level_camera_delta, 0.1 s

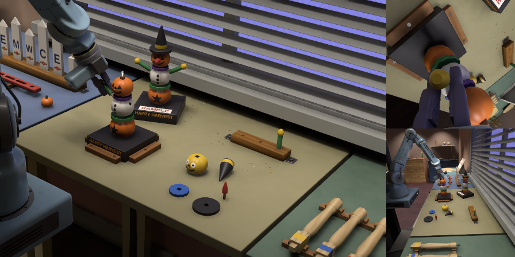R -182 670 1487, 46 88 12, 71 -44 55, 11. Camera 817, 2 46 89, 100 -5 0

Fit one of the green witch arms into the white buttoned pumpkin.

R505505495500500500489
